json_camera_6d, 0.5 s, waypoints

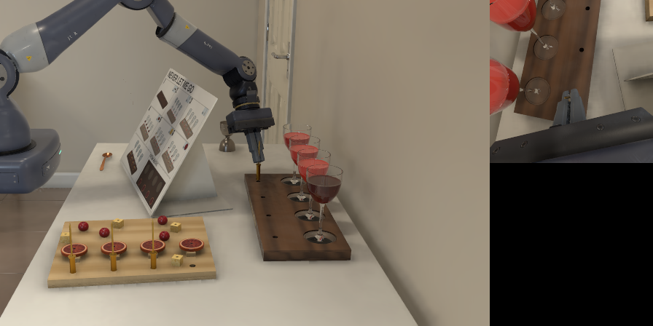R 34 -14 1482, 21 97 -14, -88 13 -46, 2. Base. Camera 1348, 3 -95 -31
{"arm": {"position": [0.034, -0.014, 1.482], "rotation": [0.423, -0.220, -0.879, -0.881, 0.127, -0.455], "gripper": 0.002}, "base": [0.000, 0.000, 0.000]}

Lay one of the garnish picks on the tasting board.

{"arm": {"position": [0.034, -0.006, 1.484], "rotation": [0.423, -0.220, -0.879, -0.881, 0.126, -0.456], "gripper": 0.000}, "base": [0.000, 0.000, 0.000]}
